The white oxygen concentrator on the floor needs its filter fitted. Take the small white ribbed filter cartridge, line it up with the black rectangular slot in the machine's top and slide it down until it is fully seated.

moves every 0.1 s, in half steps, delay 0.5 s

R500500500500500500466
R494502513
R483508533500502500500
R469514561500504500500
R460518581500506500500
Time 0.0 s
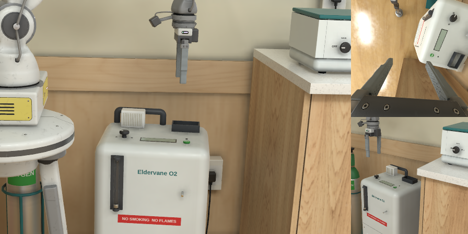C514 R507575657500600500488500599080e446459627

R454520597500506500500
R452522599500506500500
R451526600500506500500
R451528597500506500500
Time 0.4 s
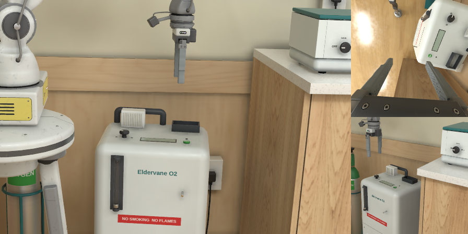C514 R504576661500600500489500599080e446459628

R451528597500506500500
R451530597
R452532596503506500500
R452536596503506500500
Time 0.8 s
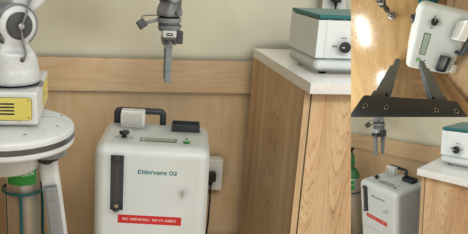C514 R495581680500600500493500600046e445462637

R453538594500506500500
R455544593500506500500
R456550589
R458558586503504500500
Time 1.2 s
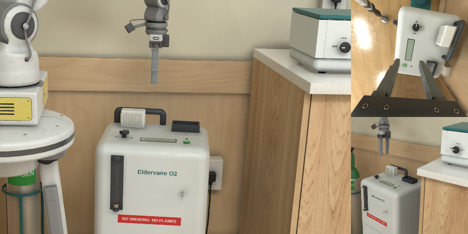C514 R486586699500600499497501600046e443467649

R464562572
R473566556500502500500
R484556534
R490546518
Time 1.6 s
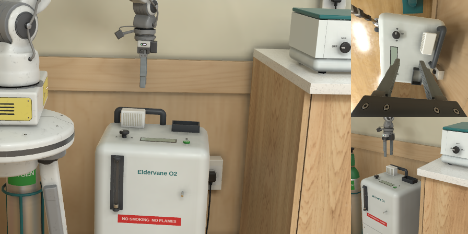C514 R476595718500600499501501600046e440476662

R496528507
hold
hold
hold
